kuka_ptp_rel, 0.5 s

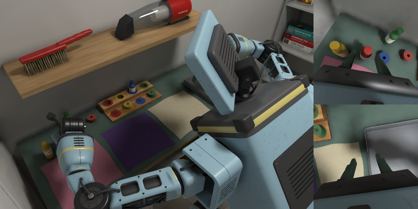R joints 135 45 -78 116 -96 95 -116, 542 -186 114, 31 3 -95, 9 -100 0, 57. L joints 127 76 -85 96 -112 59 -144, 645 518 63, 64 11 -76, 18 -98 0, 56. Torso joints 192. Base. Camera -160 636 881, 59 -46 -67, -62 -78 -1

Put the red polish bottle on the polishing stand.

R: PTP_REL {A1 0.39, A2 -0.04, A3 0.25, A4 -0.02, A5 0.33, A6 0.31, A7 0.02}
L: PTP_REL {A1 2.93, A2 -1.66, A3 -5.69, A4 -2.74, A5 0.14, A6 -3.51, A7 0.24}
SET_torso({t1 -2.7})
